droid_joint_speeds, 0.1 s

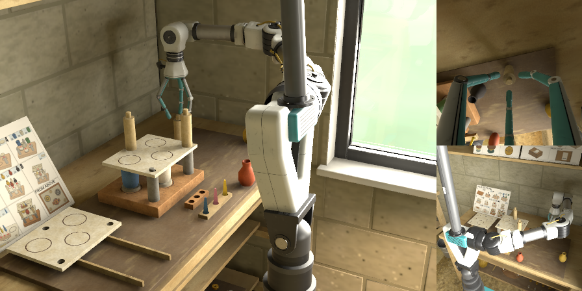R joints 114 59 -111 68 -80 89 -41, 614 -448 138, 0 0 -100, -68 -74 0, 49, tips 0 -31 200, 27 16 200, -27 15 199. Torso joints 288. Base. Camera -429 1189 887, 43 -80 -41, -88 -47 -2

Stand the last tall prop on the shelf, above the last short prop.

[-0.12, 0.01, 0.01, 0.03, -0.02, -0.12, 0.02, 0.72, 0.000, 0.000, 0.000, -0.011, -0.011, 0.000, 0.011, -0.005, 0.000, 0.000, 0.000, 0.000, 0.00]
